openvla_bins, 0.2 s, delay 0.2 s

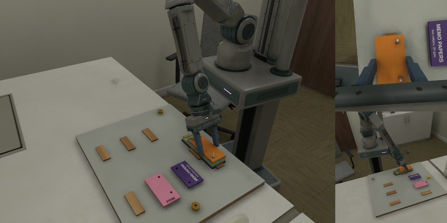R 140 120 878, 23 95 21, -84 30 -45, 57. Base. Camera 645, 0 -83 -55

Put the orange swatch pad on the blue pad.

128 127 127 128 128 128 176 128 128 128
